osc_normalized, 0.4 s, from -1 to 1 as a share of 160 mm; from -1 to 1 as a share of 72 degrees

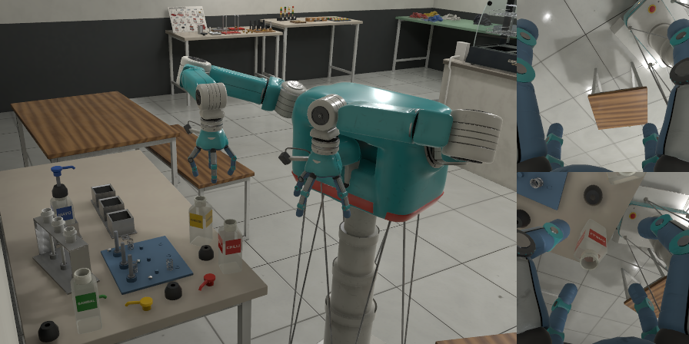R 409 -226 267, -1 0 -100, -82 58 0, 79, tips 0 -45 123, 47 0 123, 0 47 123, -47 0 123. L 390 140 304, 0 1 -100, 0 -100 -1, 126, tips 0 73 123, 73 0 123, 0 -73 123, -73 0 123. Base. Camera 1237 790 825, -65 -65 -39, -72 70 2

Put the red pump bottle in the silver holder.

[0.018, 0.245, -0.231, -0.003, 0.004, 0.164, -0.04, 0.000, 0.044, 0.000, -0.034, 0.000, 0.000, 0.000, -0.034, 0.000, 0.034, 0.000, 0.000, 0.000, 0.000, 0.000, 0.000, 0.000, 0.000, -1.00, 0.000, 0.000, 0.000, 0.000, 0.000, 0.000, 0.000, 0.000, 0.000, 0.000, 0.000, 0.000, 0.000, 0.000, 0.000]
